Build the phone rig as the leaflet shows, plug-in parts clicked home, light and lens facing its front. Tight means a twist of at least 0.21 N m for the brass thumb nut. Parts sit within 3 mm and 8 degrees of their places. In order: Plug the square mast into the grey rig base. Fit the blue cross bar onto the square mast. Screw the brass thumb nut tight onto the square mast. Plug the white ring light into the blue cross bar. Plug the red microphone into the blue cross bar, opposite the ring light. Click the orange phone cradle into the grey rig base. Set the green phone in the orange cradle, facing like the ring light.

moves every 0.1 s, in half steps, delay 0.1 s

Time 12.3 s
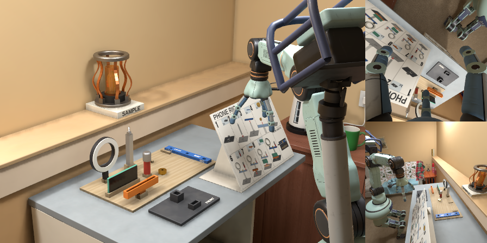C520 R567648656500600500451500413142t500418647i571541647m429541647e590589573

hold
R500496500
R500484500e502486499
R500470500e502470499
R500458500e502460499
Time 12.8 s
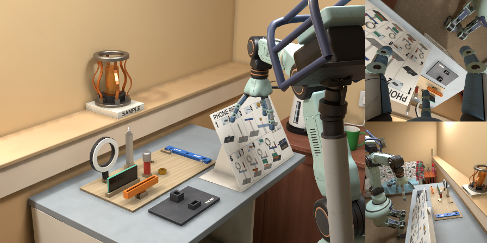C520 R567644656500600501451501413142t500418647i571541647m429541647e590586573

R500450500e503460501
R498450501e501460502
R498456501e501458502
R498456501e502456499
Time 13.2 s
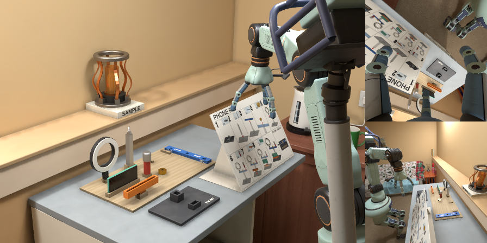C520 R567633656500600501451500413142t500418647i571541647m429541647e590577574

R500456500e502454499
R500458500e502454499
R498458501501500502500e502452499
R498460501e502452499
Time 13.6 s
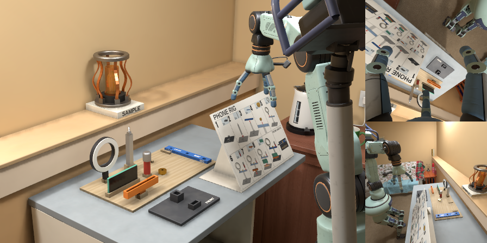C520 R567624657499600501451500413142t500418647i571541647m429541647e590567573

R500458500e500450500
R500460500e500450500
R500470500e501450502
R500484500499500498500e501456502
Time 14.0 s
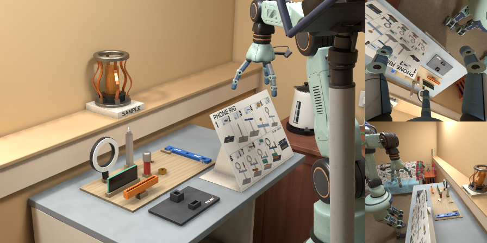C520 R567616656499600501451500413142t500418647i571541647m429541647e591556573

R500496500
R502504499
hold
hold
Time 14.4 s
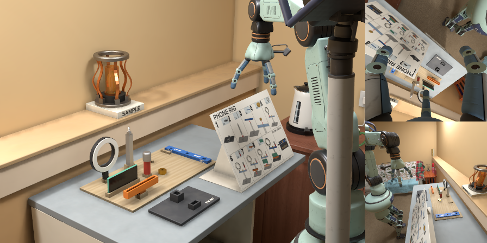C520 R567616656500600500451500413142t500418647i571541647m429541647e591553574

hold
hold
R498498501 B504495497
B508488493
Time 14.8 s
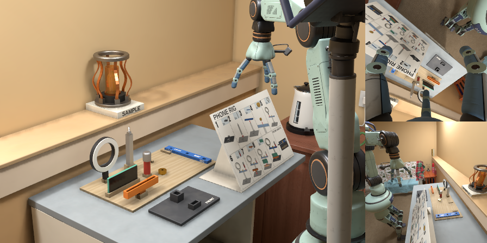C520 R567615657500600501451501413142t500418647i571541647m429541647e591553574

B513481488
B517475485
B520470482
B522467481
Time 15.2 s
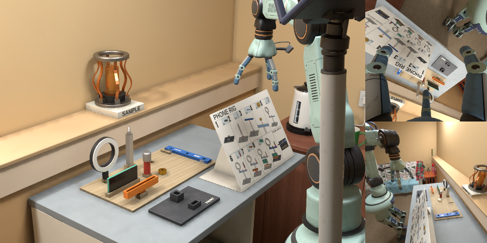C520 R572615673500600501447501415142t500418647i571541647m429541647e591553587

B523466480
B522467480
B520469482
B518473484
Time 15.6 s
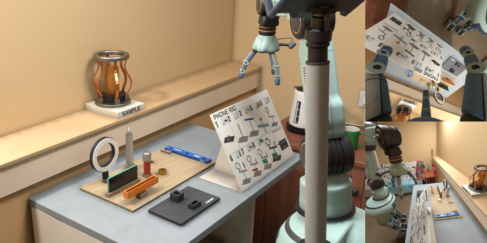C520 R577615690500600501442500418142t500418647i571541647m429541647e592553605

B514479487
B510486491
B505493496
hold
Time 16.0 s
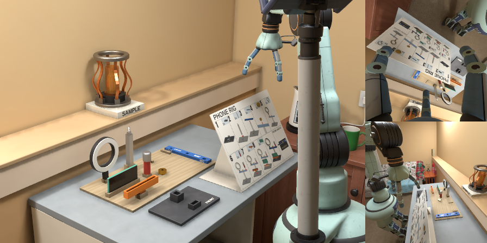C520 R581615699500600500440500420142t500418647i571541647m429541647e593553613

hold
hold
hold
hold
